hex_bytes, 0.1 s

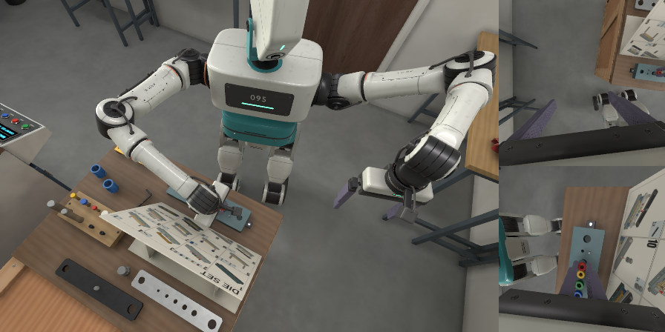R -66 845 291, 12 96 25, -44 28 -85, 19. L 320 612 213, 0 100 0, -98 0 19, 128. Base. Camera 910, 3 88 48, 100 -4 0

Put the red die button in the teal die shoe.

80180B827800800800FFF800800800800800800000800800800
